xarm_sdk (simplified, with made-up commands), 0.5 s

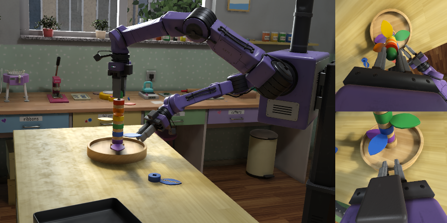R 584 188 54, 30 77 -56, 93 -36 0, 20. L 625 290 238, 0 -1 -100, 12 -99 1, 29. Camera -253 1569 543, 45 -86 -23, -88 -47 6
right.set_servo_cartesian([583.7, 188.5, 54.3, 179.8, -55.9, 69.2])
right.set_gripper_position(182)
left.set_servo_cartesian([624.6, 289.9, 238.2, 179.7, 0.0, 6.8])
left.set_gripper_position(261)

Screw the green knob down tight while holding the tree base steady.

right.set_servo_cartesian([585.0, 187.8, 45.6, 179.7, -54.9, 69.4])
left.set_servo_cartesian([627.2, 290.6, 235.8, 180.0, 0.2, 46.2])
left.set_gripper_position(397)
